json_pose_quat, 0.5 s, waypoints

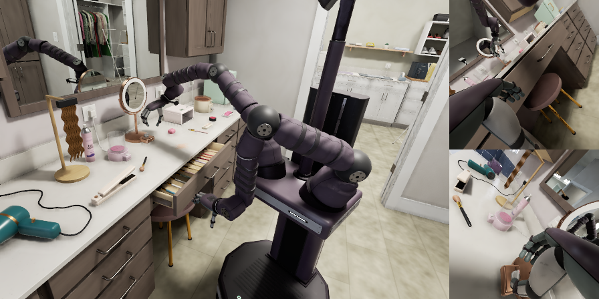R 223 -858 940, 14 -11 -98, 97 -20 16, 42, tips 15 14 140, 21 70 140, 4 70 140, -12 71 136, -27 74 121. L 296 -264 711, 1 -39 -92, 20 90 -38, 114, tips 15 24 137, 21 -109 141, 4 -109 140, -13 -110 136, -28 -111 118. Camera 897 398 1474, -65 -63 -44, -72 69 8
{"right": {"position": [0.223, -0.858, 0.940], "rotation": [0.087, 0.773, 0.628, 0.018], "gripper": 0.042, "thumb": [0.015, 0.014, 0.140], "index": [0.021, 0.070, 0.140], "middle": [0.004, 0.070, 0.140], "ring": [-0.012, 0.071, 0.136], "little": [-0.027, 0.074, 0.121]}, "left": {"position": [0.296, -0.264, 0.711], "rotation": [0.024, 0.099, 0.975, -0.197], "gripper": 0.114, "thumb": [0.015, 0.024, 0.137], "index": [0.021, -0.109, 0.141], "middle": [0.004, -0.109, 0.140], "ring": [-0.013, -0.110, 0.136], "little": [-0.028, -0.111, 0.118]}}

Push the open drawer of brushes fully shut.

{"right": {"position": [0.210, -0.875, 0.914], "rotation": [0.104, 0.751, 0.652, 0.002], "thumb": [0.015, 0.013, 0.140], "middle": [0.004, 0.071, 0.141], "little": [-0.027, 0.073, 0.121]}, "left": {"position": [0.277, -0.274, 0.681], "rotation": [0.042, 0.146, 0.969, -0.193]}}
